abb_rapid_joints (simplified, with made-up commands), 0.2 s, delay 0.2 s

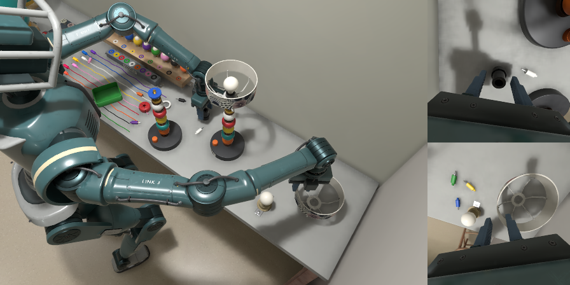R joints 93 43 -98 37 -84 88 -63, 588 -475 128, 0 0 -100, 84 -54 0, 30. L joints 100 -2 -126 65 -63 63 -6, 518 -14 39, -1 0 -100, -89 -45 1, 54. Torso joints 321. Base. Camera 159 -678 1026, 27 45 -85, 85 -52 -1
T_ROB_R: MoveAbsJ [92.7,42.6,-97.8,37.0,-84.0,87.8,-63.2], v10, fine, tool0;
T_ROB_R: g_MoveTo 29.9;
T_ROB_L: MoveAbsJ [99.7,-1.7,-126.0,65.2,-63.1,62.8,-6.1], v10, fine, tool0;
T_ROB_L: g_MoveTo 53.7;
Set_torso [320.8];
Set_base [0.0,0.0,0.0];

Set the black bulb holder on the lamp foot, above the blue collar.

T_ROB_R: MoveAbsJ [92.5,42.6,-97.8,37.0,-84.0,87.6,-63.2], v10, fine, tool0;
T_ROB_L: MoveAbsJ [97.4,-2.2,-126.9,64.1,-64.2,61.2,-6.1], v50, fine, tool0;
Set_torso [322.7];
Set_base [-0.1,0.0,0.0];
